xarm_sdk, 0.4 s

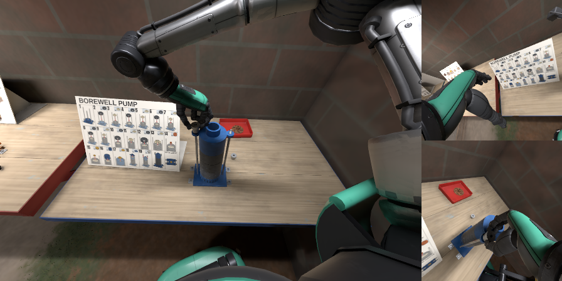R 451 -104 1034, -3 -2 -100, -1 -100 2, 19, tips 15 31 124, 24 64 125, 5 65 124, -10 43 56, -22 42 51. L 426 248 1209, 0 0 -100, -100 0 0, 96, tips 15 12 123, 21 -106 124, 4 -106 125, -13 -107 122, -28 -104 102. Base. Head -20 40. Camera 130 -28 1308, 64 -26 -72, -34 -94 4
right.set_servo_cartesian([450.7, -104.5, 1033.7, 179.0, 2.0, -0.7])
right.set_gripper_position(168)
right.move_thumb(15.0, 30.7, 123.8)
right.move_index(23.6, 64.1, 124.5)
right.move_middle(5.5, 65.0, 124.3)
right.move_ring(-10.5, 42.6, 55.9)
right.move_little(-22.1, 42.1, 50.9)
left.set_servo_cartesian([426.5, 247.9, 1209.4, -179.8, 0.2, -89.9])
left.set_gripper_position(850)
left.move_thumb(15.1, 12.0, 123.1)
left.move_index(21.1, -105.7, 124.2)
left.move_middle(4.0, -106.2, 125.3)
left.move_ring(-12.5, -106.9, 121.5)
left.move_little(-28.1, -104.4, 102.2)
base.move(0.0, 0.0, 0.0)
head.move(-20.0, 40.1)

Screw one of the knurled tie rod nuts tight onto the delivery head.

right.set_servo_cartesian([452.3, -106.0, 1036.6, 178.5, 1.8, -30.4])
right.set_gripper_position(36)
right.move_thumb(17.2, 54.9, 114.7)
right.move_index(21.7, 52.2, 120.6)
right.move_middle(5.4, 53.8, 119.2)
right.move_ring(-10.2, 42.5, 56.0)
right.move_little(-21.7, 42.1, 50.8)
left.set_servo_cartesian([425.6, 246.9, 1210.1, -179.8, 0.1, -89.9])
